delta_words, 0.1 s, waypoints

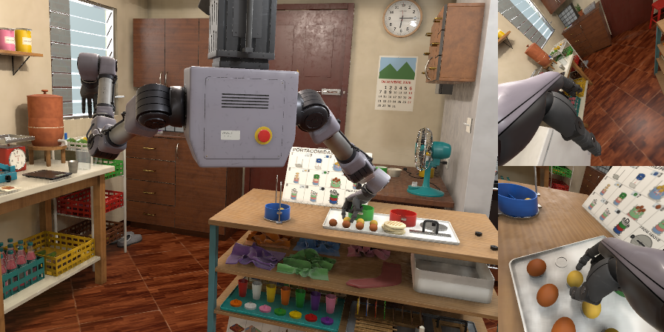R 452 545 1861, -23 97 -12, -34 3 94, 20, tips 15 22 124, 23 71 125, 5 44 74, -11 40 66, -27 38 59. L -576 143 1721, 0 100 0, 23 0 -97, 96, tips 15 12 123, 26 -105 124, 5 -106 125, -16 -106 122, -40 -102 103. Base. Camera 1357, 1 18 98, 100 -4 0

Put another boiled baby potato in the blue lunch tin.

R right 0 tipaway 0 close 9t500507500i500495500m500500500r500500499l500500500 L right 0 B500500500
